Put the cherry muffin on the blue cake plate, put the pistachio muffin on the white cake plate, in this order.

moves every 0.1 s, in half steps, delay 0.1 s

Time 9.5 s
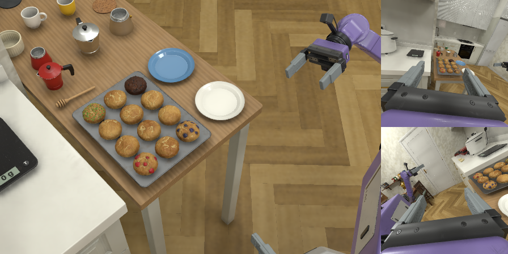C555 R567719443432510427433533567094e671764471 L513698323446507584584500554094e574760236

hold
B505500500
B518500500
B535500500
B548500500
B555500500
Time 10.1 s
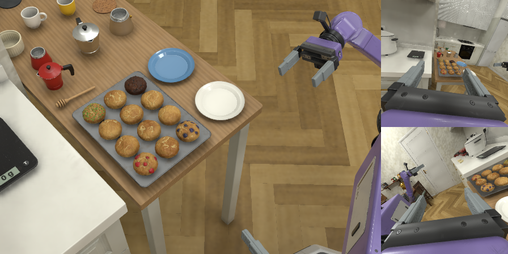C555 R560719446432510427433533567094e665764473 L506698326446507584584500554094e568760238

B553500500
B543500500
B526500500
hold
hold
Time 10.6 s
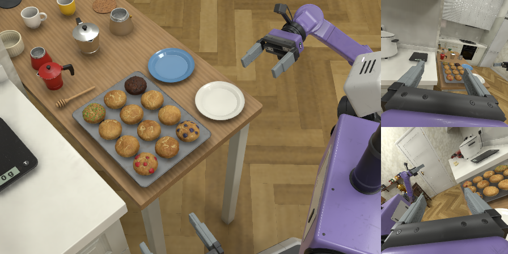C555 R539720453432510427434534567094e644763481 L485699334446508584584500554094e547760246

hold
hold
hold
hold
hold
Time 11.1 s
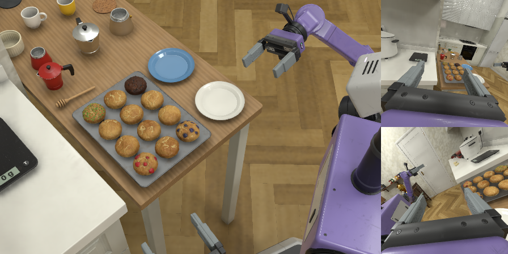C555 R540720453432510427433533567094e644764481 L485699333446507584584500554094e546760246

hold
hold
hold
R478504498504504498500
R454510495507506496497
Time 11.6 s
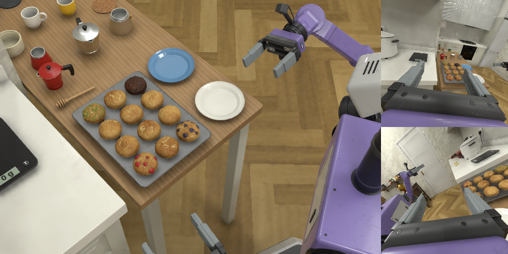C555 R540720453432510427433533567094e644764481 L485699333446507584584500554094e546760246

R417518490511512492500
R389526488515516490500
R368532483517520486500
R358536477519524485497
R356538469521524484500
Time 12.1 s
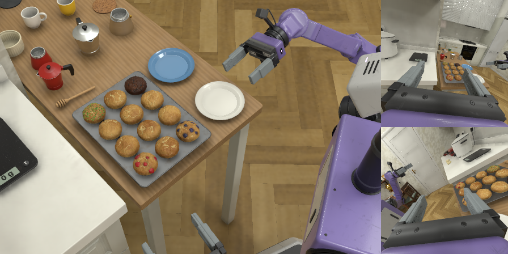C555 R526723451428518433440532573091e638754488 L486698333446507584584500554094e546760246

R356542462520524487500
R360544451520524487500
R365546444520524487496
R371548434522526486500
R378552425524526485500e358346481
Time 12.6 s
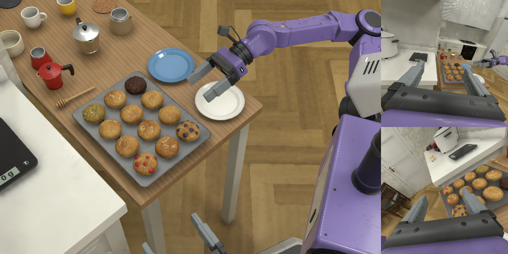C555 R497731443422535449456526586084e621728498 L486698333446507584584500554094e547760246

R386558416524526485500e349344457
R397562410525528484497e345358436
R411566407525528484500
R425570408525528484500
R437572413527530483500
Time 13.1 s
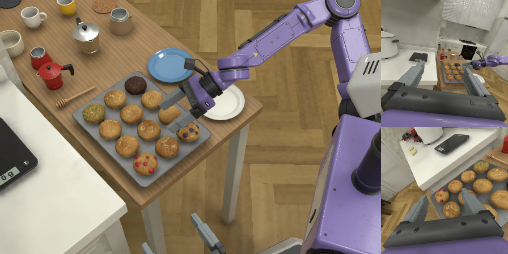C555 R477743428420551469473516595081e593700491 L485699333446507584584500554094e546760246

R450570420527532483500
R464564433525530484500
R475552445520524487497
R485534465514516492497
hold
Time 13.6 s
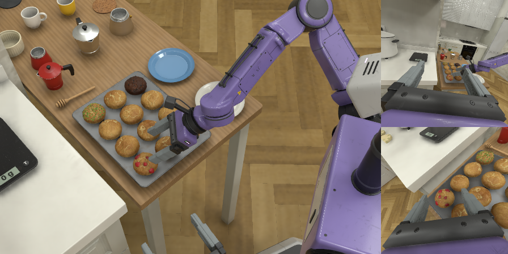C555 R469755415423563492492502600078e570690474 L485699333446507584584500554094e546760246

hold
hold
hold
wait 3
R490522499
R480542497500500500497
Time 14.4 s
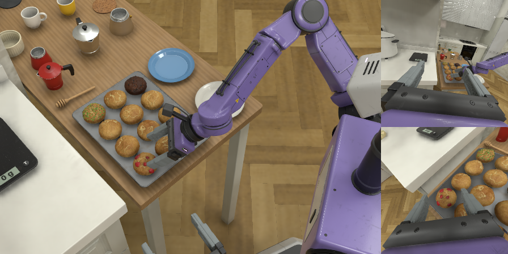C555 R468757413423564496494500600078e566689470 L486699333446507584584500554094e546760246

R470560496
R466566496
R469560497
R474550498
R484532500
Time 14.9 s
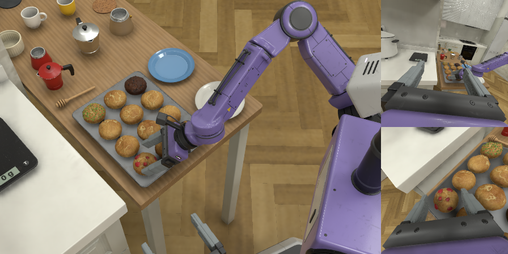C555 R463766413423564496494500600077e560694468 L485699333446507584584500554094e546760246

R491518500500500500497
hold
R498502501500500500497
hold
R500500500500500500497
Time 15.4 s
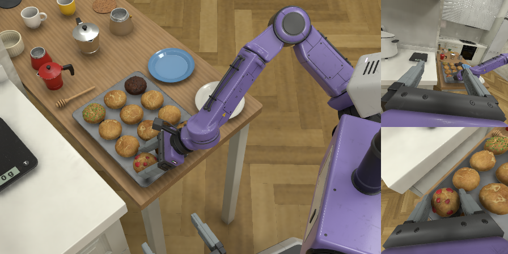C555 R461770413423564496494500600070e557696467 L486699333446507584584500554094e546760246

hold
R500500500
hold
hold
R500500500500500500497
R500500500500500500496
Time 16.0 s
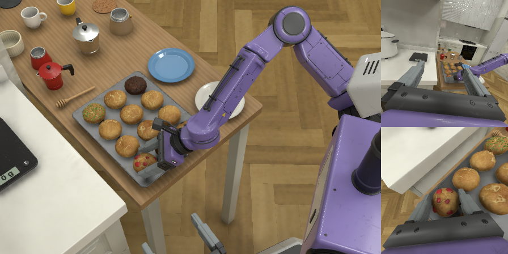C555 R461770413423564496494500600067e557697467 L486698333446507584584500554094e546760246

R500500500500500500508
hold
R500500500500500500508
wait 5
R500500500500500500508
hold
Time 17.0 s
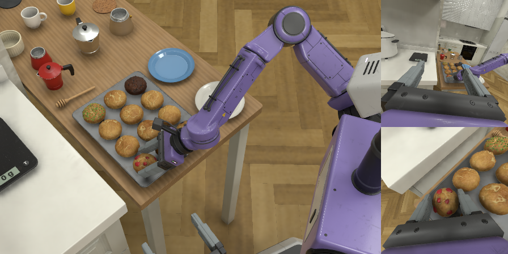C555 R461770413423564496494500600063e557697467 L486698333446507584584500554094e546760246

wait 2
R500478500
R500452500
R500418504
R502398512
R507396542500504500508
R511410576500508500500
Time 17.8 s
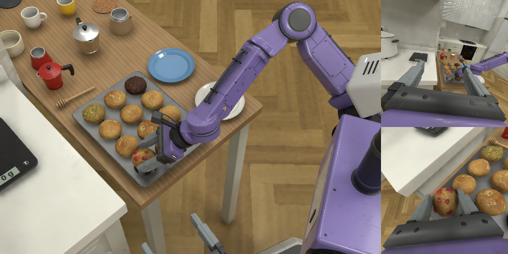C555 R461761413423564496494500600062e560692467 L485699333446507584584500554094e546760246

R518440613500514500500e572482545
R521466639500518500500
R523486651500518500500
R524496658499520498500
R525500659499520498500
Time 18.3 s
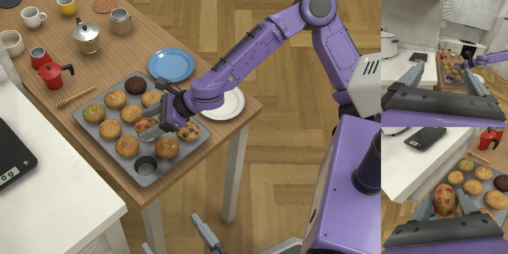C555 R464750429423564501501500600062e573689475 L486699333446507584584500554094e546761246

R526500661500520500500
R526502661500520500500
R526500661500520500500
R525500659502520499500
R525500659502520499500
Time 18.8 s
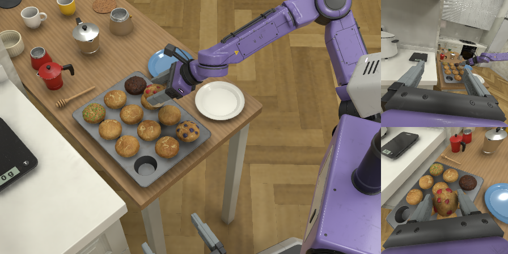C555 R468750462424564510514501599061e586695486 L486698333446507584584500554094e546760246

R525500659502520499500
R526502661500520500500
R525506659500520500500
R526516652500520500500
R522534634500516500500
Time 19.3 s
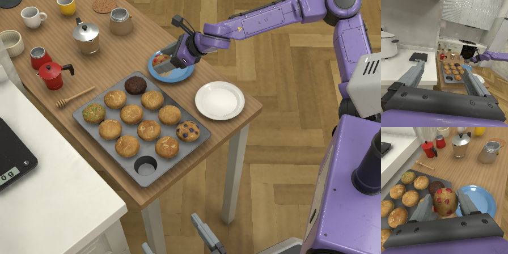C555 R473750492426564520526500597061e596701492 L486698333446507584584500554094e546760246

R518554609500512500500
R514562577
R508562548
R505544527
hold
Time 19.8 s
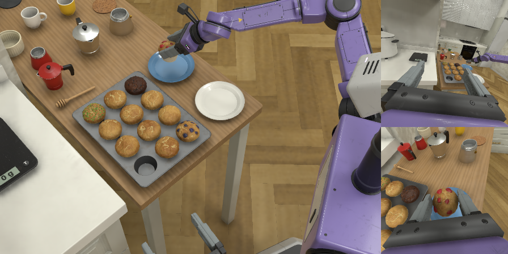C555 R476757511428564525533500594061e598707495 L486698333446507584584500554094e546760246

R502510504
hold
hold
hold
R501514497
R501528497
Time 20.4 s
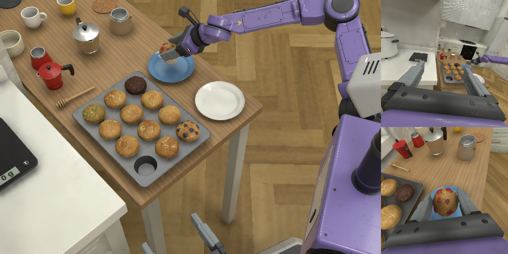C555 R476762513428564526534500594061e598708495 L486699333446507584584500554094e546760246

R502536495503502501500e493500499
R503536496
R503530496
R502526499500500500500
hold
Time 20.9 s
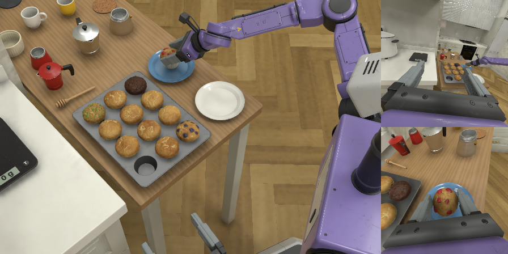C555 R477767512428564527534499594061e597709495 L485698333446507584584500554094e546760246

R500510500500500500518
hold
hold
hold
hold
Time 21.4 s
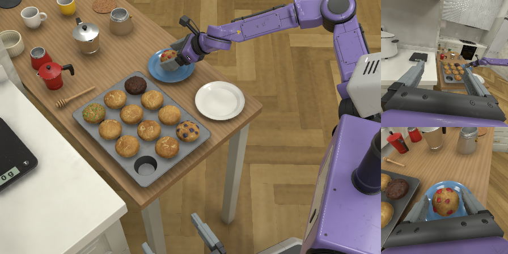C555 R477769512428564527534499594079e596709495 L486699333446507584584500554094e546760246

hold
R502476499
R501452497
R497422490
R489406479500498500500
R463416452499492498500
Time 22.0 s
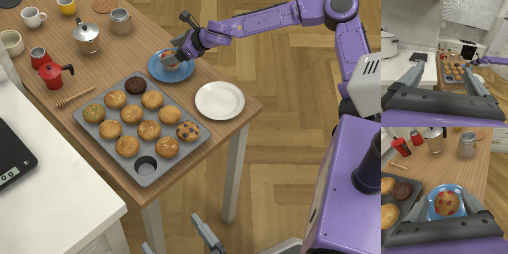C555 R477763512428564527534500594079e598708495 L486698333446507584584500554094e546760246

R434440424498486496500
R411470398498482496500
R397488385498482496500
R394496380498482496500
R394498380498480496500
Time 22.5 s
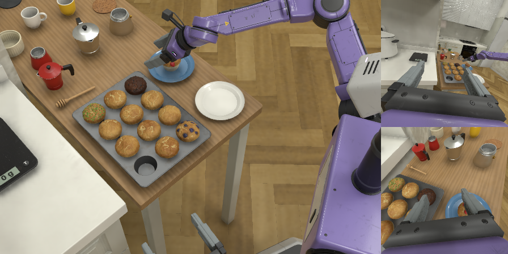C555 R464753497427565520526500596079e588701490 L485699333446507584584500554094e546760246

R393500378498480496500
R391502379499480498500
R391502379499480498500
R392502381499480498500
R396504383499480498500
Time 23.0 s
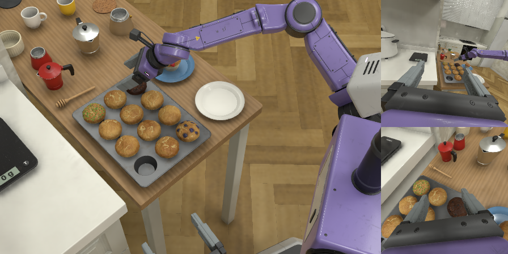C555 R446753477427567512516500599079e568701480 L486699333446507584584500554094e546760246

R402510394498480496500
R418518415499484498500
R436524441499488498500
R460520467
hold
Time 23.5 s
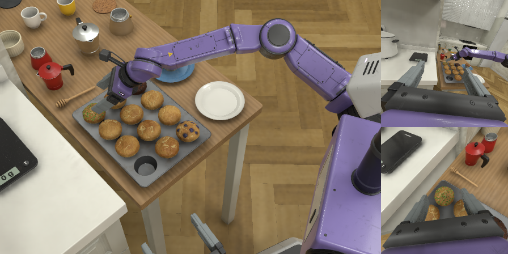C555 R427756458428569502504500600079e551708468 L485699333446507584584500554094e546760246

hold
hold
hold
hold
R489520501
R479540502501500502497
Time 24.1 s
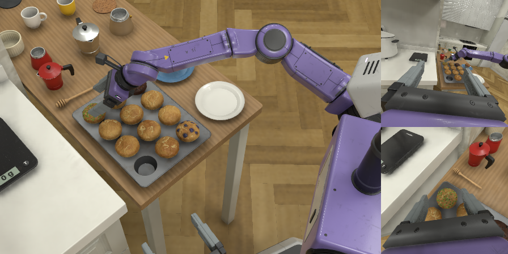C555 R426757457428569502503500600079e548710466 L485699333446507584584500554094e546760246

R469560501
R464566501501500502497
R469562501
R475550500500500500497
R485532501
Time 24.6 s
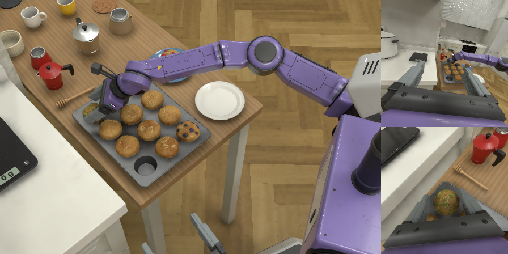C555 R420767457427569502503500600070e544717462 L485699333446507584584500554094e546760246

R492518502500500500497
hold
R498506501
R498506501500500500497
hold
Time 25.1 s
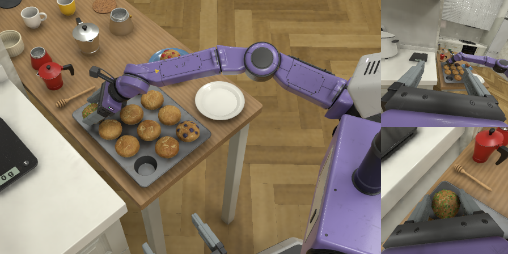C555 R419770457427568502503500600068e542721460 L486698333446507584584500554094e546760246

hold
hold
hold
R500504500500500500497
R500502500500500500496
R500502500500500500508
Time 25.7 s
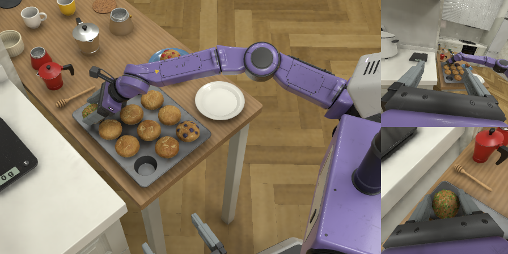C555 R419770457427568502503500600065e542721460 L486698333446507584584500554094e546760246

hold
R500502500500500500508
hold
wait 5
R500502500499500498508
hold
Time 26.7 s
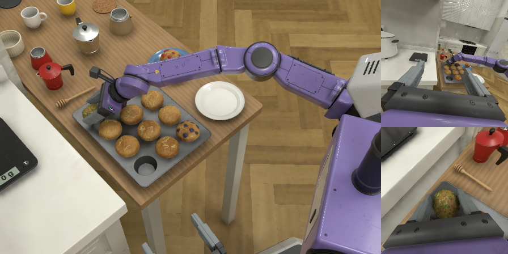C555 R419770457427568502503500600063e542721460 L486698333446507584584500554094e546760246

hold
R500480500500500500500
R500454500
R503420501
R511396503
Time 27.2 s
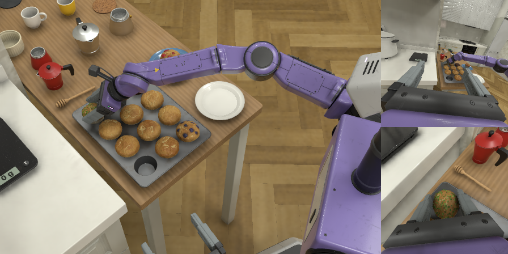C555 R419769457427569502503500600062e542720460 L485699333446507584584500554094e546760246

R538394507
R568408513
R604438521500500500508e596410580
R632464526
R649486527
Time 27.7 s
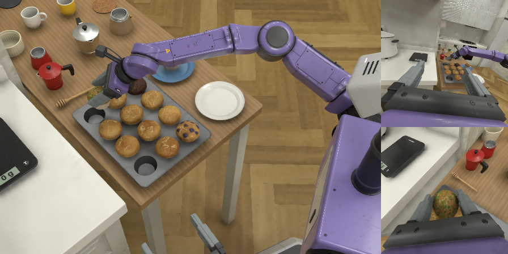C555 R428750459427568502503499600061e550708466 L485699333446507584584500554094e546760246

R656498527
R655502525
R656504527
R656502527
R656502527
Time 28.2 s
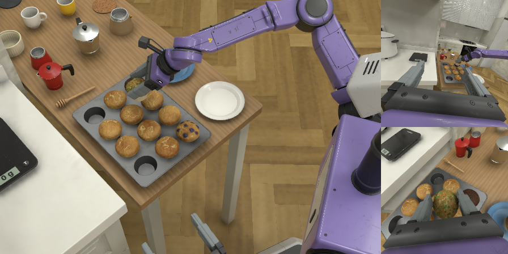C555 R453749464426568502503500600061e574697482 L485699333446507584584500554094e546761246

R656502527
R655502525
R655504525
R654504524e650624546
R650512521498498496500e639672538
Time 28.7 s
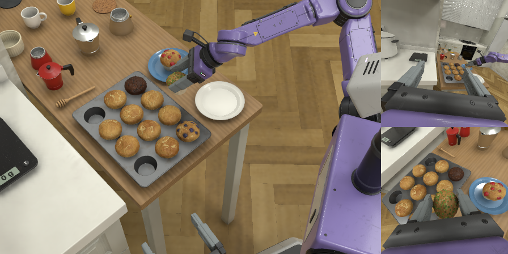C555 R485749470427568502503500600061e602702493 L485699333446507584584500554094e546761246

R645520519
R627540520e606692499
R604556519e589666479
R574566515501502497500
R550562512
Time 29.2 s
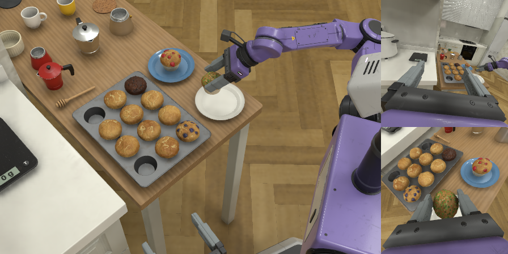C555 R509754473427568500501501600061e625735497 L486698333446507584584500554094e546760246

R526546506
R513528502
hold
hold
hold
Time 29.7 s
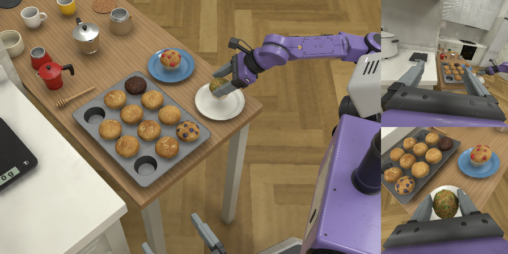C555 R514761474428569502502500600061e632746494 L486698333446507584584500554094e546760246

hold
R500514500
R501528497
R500536496501500502500
R500536496
R501530497
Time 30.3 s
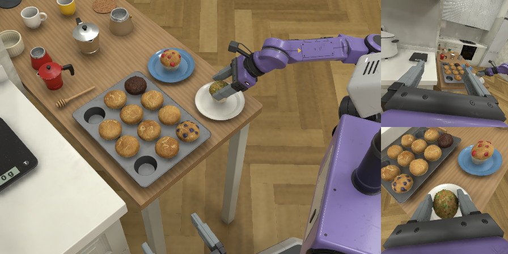C555 R514765474427569502503500600061e633747493 L486699333446507584584500554094e546760246

R501524497
R502518499
R500510500500500500518
hold
hold
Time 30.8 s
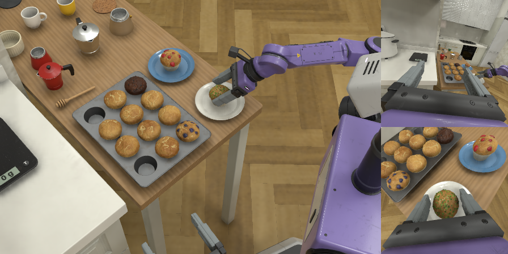C555 R514769474427568502502500600079e634748492 L486698333446507584584500554094e546760246

hold
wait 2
R500482500
R500462500
R500436500
R500416500
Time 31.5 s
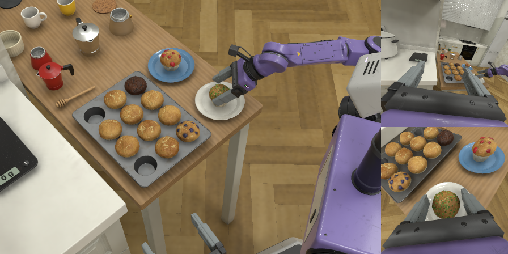C555 R514766474427568502503500600079e633748492 L486698333446507584584500554094e546760246

R499400498
R499388498
R500386500
R502392499
R502410499
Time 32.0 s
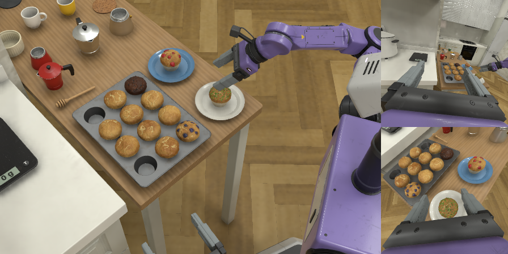C555 R514748474427568502503500600079e629741495 L486699333446507584584500554094e546760246

R501430497
R499454498
hold
hold
hold
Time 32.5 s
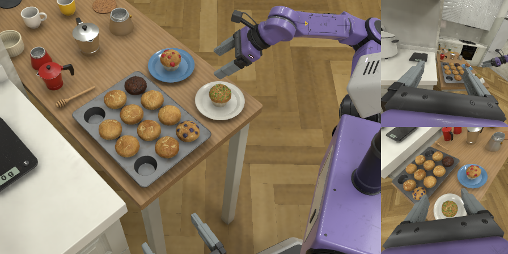C555 R514737474427569502503500600079e626734497 L486699333446507584584500554094e546760246

hold
hold
hold
hold
hold
